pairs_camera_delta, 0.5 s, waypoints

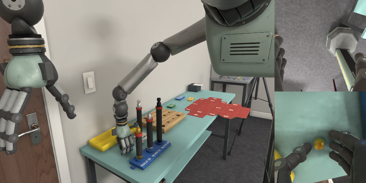R -73 308 955, 5 96 26, 58 18 -79, 31, tips 0 -25 145, 23 24 146, 0 24 147, -23 24 146. L -199 71 376, 4 97 26, 48 -24 84, 126, tips 0 76 145, 23 -74 147, 0 -74 147, -23 -74 147. Base. Camera 524, -4 -97 -26

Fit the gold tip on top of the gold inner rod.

R: position x=+1 y=+5 z=+2 rotation rx=+0.0 ry=+0.5 rz=+0.2 grip=-4 thumb thumb_x=+0 thumb_y=+3 thumb_z=+0 index index_x=+0 index_y=-3 index_z=+0 middle middle_x=+0 middle_y=-3 middle_z=+0 ring ring_x=+0 ring_y=-2 ring_z=+0 | L: position x=+0 y=+0 z=+0 rotation rx=-0.1 ry=+0.0 rz=+0.0 | base forward=+0 left=+0 turn_left=+0.0
